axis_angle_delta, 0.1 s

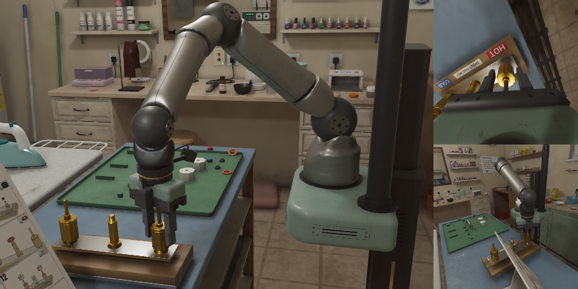R 364 426 83, 0 0 -100, -91 42 0, 46. Base. Camera 48 1176 538, 24 -92 -32, -97 -24 -3

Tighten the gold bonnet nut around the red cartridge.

position: 0.0 0.0 0.0; rotation: -0.10 -0.24 0.97 0.1; gripper: 2.8
base: 0.0 0.0 0.0
